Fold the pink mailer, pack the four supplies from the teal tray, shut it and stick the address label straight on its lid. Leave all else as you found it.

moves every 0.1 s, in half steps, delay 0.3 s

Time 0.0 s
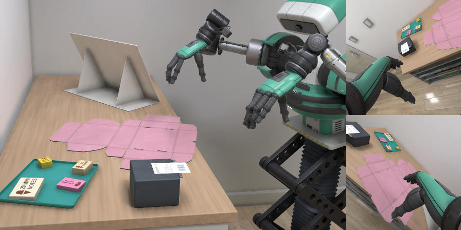C519 R519590599500600500406500465096t515488623i521606624m504606625r487607622l472604602e543572688 L565594510499600501594501535096t515512623i521394624m504394625r488393622l472396602e653594489

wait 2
R500502500 L500502500
Re505492504 Le510488502
Re508486506 Le517480505
R502498501e510480508 Le522472505
Re510480508 L502502501e522472505
Re511478509 Le524468505
Re514472508 Le526462506
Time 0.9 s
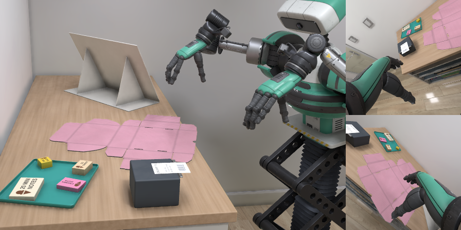C519 R519590599500600500406500465096t515488623i521606624m504606625r487607622l472604602e544571689 L564594510499600501594501535096t515512623i521394624m504394625r488393622l472396602e654592489

Re514472508 Le527460509
Re514470508 Le525460508
Re514468508 Le525456508
Re514468508 Le523456507
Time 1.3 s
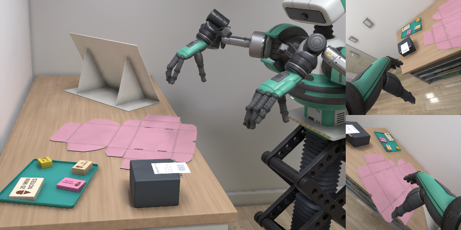C519 R519590599500600500406500465096t515488623i521606624m504606625r487607622l472604602e546566691 L564594510499600501594501535096t515512623i521394624m504394625r488393622l472396602e659585490

R500502500e514468508 Le521458506
R502502501e512468507 Le519460508
Re511468505 Le517462507
Re511470505 Le515464506
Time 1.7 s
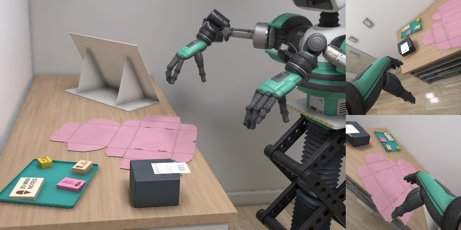C519 R519590599500600500406500465096t515488623i521606624m504606625r487607622l472604602e549560692 L565594510499600501594500535096t515512623i521394624m504394625r488393622l472396602e664577492

Re509472504 Le513468505
R500498500e507474503 Le510470506
Re507478503 L501498498e508476506
Re506482502 Le507478505
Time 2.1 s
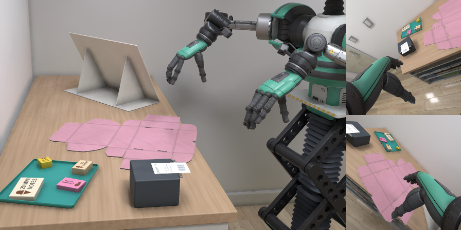C519 R519591599501600500406501465096t515488623i521606624m504606625r487607622l472604602e551553693 L565595510499600501594501535096t515512623i521394624m504394625r488393622l472396602e667569493

hold
R500498500e502490501 Le502488501
hold
R500494500
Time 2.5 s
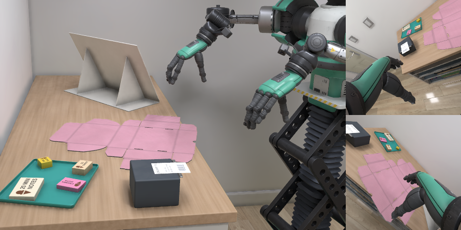C519 R519591599500600500406500465096t515488623i521606624m504606625r487607622l472604602e552549693 L565594510499600501594500535096t515512623i521394624m504394625r488393622l472396602e669564494

hold
hold
hold
hold
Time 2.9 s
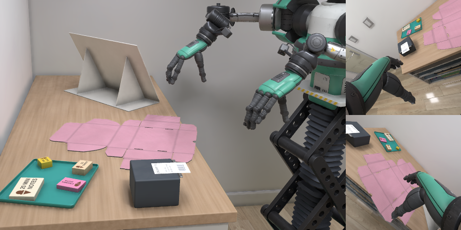C519 R519591599500600500406500465096t515488623i521606624m504606625r487607622l472604602e553547693 L565595510499600501594500535096t515512623i521394624m504394625r488393622l472396602e669562495

hold
B504497494
B512492481
B521485465
B529480453
B533476445
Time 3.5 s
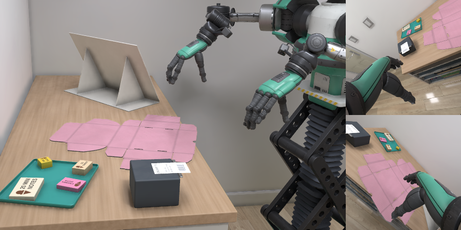C519 R519590600500600500406500465096t515488623i521606624m504606625r487607622l472604602e552547694 L564594510499600501594501534096t515512623i521394624m504394625r488393622l472396602e668562495

B535475443
B532476446
B527480455
B519486468
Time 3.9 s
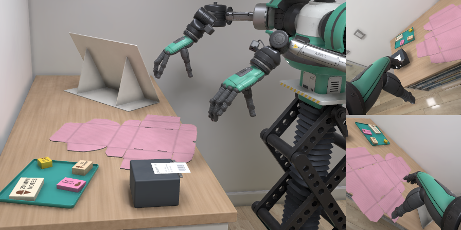C519 R505590618500600500403500477096t515488623i521606624m504606625r487607622l472604602e550547708 L539595524499600501597501523096t515512623i521394624m504394625r488393622l472396602e641562496

B510493484
hold
hold
hold
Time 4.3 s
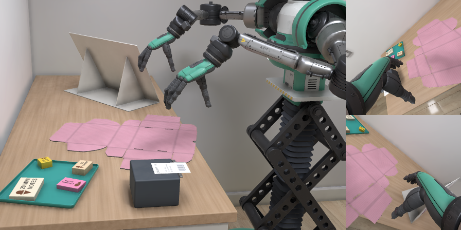C519 R492591642501600499401501490096t515488623i521606624m504606625r487607622l472604602e549547724 L514595544500600501599500510096t515512623i521394624m504394625r488393622l472396602e612562502

hold
hold
hold
hold
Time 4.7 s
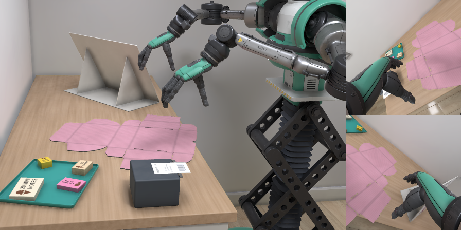C519 R493590642500600500400500490096t515488623i521606624m504606625r487607622l472604602e549547725 L514594544499600501600501509096t515512623i521394624m504394625r488393622l472396602e610562503

L503498499
hold
hold
Lt502499500i500499499
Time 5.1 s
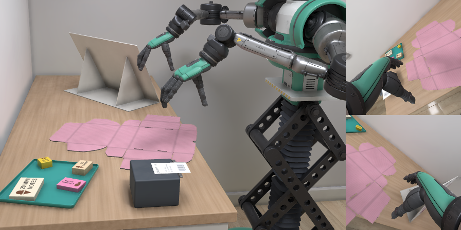C519 R492591642501600500400500490096t515488623i521606624m504606625r487607622l472604602e549547725 L513594544499600501600500509096t515512623i521394624m504394625r488393622l472396602e610562503

Lt527482502i501494497m500494499r500498500
Lt554452492i503477488m500480496r499489496l498497498
Lt557424473i504470481m500466487r497475488l495493495
Lt527410455i504473479m500466484r496471483l491486488
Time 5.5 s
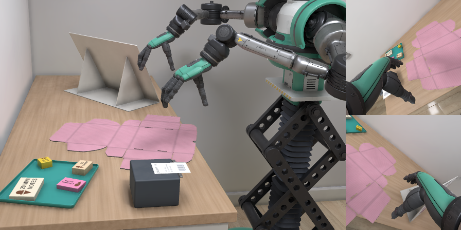C519 R492590642500600500400500490096t515488623i521606624m504606625r487607622l472604602e549547725 L513594544499600501600501509096t516512623i521394624m504394625r488393622l472396602e610562503

Lt492427457i503485486m500477485l490485486
Lt478457474m500489491r498489491l493487488
Lt482483491i501495495m500492492r499493493l496494493
Lr499495494l498496496
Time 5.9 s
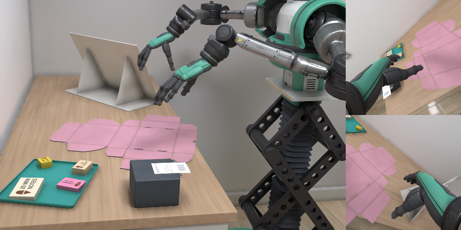C519 R492590642500600500400500490096t515488623i521606624m504606625r487607622l472604602e549547725 L513594544499600501600501509062t580441600i525366607m504361615r485370611l468391599e610562503

Rt502501500i500501499 Lt495497499r499496495l499499499
Rt527518502i501506497m500506499r500502499 Lt497498499i500499499l499497497
Rt554548492i503523488m500519496r499511496l498503498 Lt498499500l500500499
Rt557576473i504530481m500534487r497525488l495507495
